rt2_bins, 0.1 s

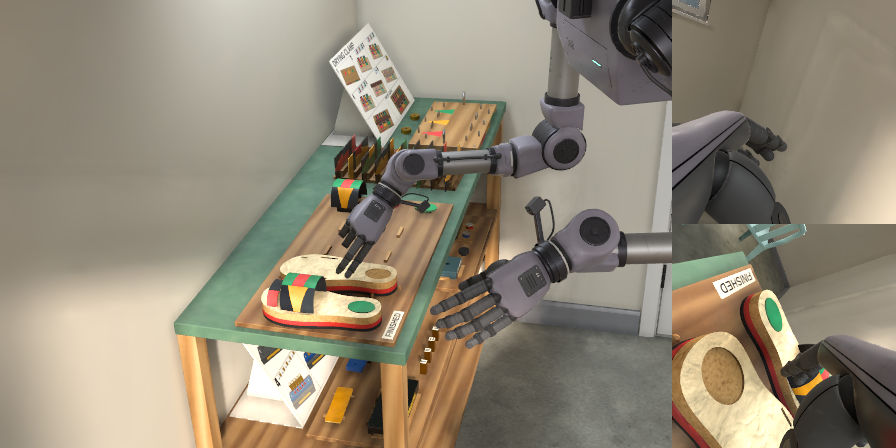R 479 -214 81, 50 -23 -83, 42 91 0, 96, tips 13 -13 123, 26 103 125, 5 107 125, -11 40 62, -27 39 55. L 390 323 296, 76 -38 -53, -52 -84 -14, 96, tips 15 12 123, 26 -105 124, 5 -106 125, -16 -106 122, -40 -102 103. Base. Camera 658 1403 1010, -8 -88 -46, -99 12 -6

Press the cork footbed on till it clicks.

0 128 128 128 128 128 128 0 128 128 128 128 128 128 128 128 128 128 128 129 128 128 128 128 128 128 128 128 128 0 128 128 128 128 128 128 128 128 128 128 128 128 128 128 128 128 128 128
